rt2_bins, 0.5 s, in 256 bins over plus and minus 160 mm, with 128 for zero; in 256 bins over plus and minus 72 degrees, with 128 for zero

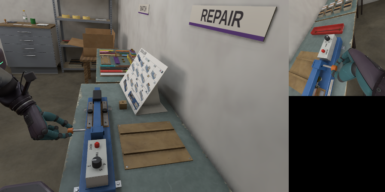R 388 -116 120, 78 24 -58, 4 -94 -34, 6, tips 16 31 124, 16 60 125, 6 45 62, -10 43 56, -22 42 51. Base. Camera 497 -621 511, 25 86 -45, 97 -24 8

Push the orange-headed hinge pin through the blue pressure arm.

0 129 129 123 128 128 128 255 128 128 128 128 128 128 128 128 128 128 128 128 128 128 128 128 128 128
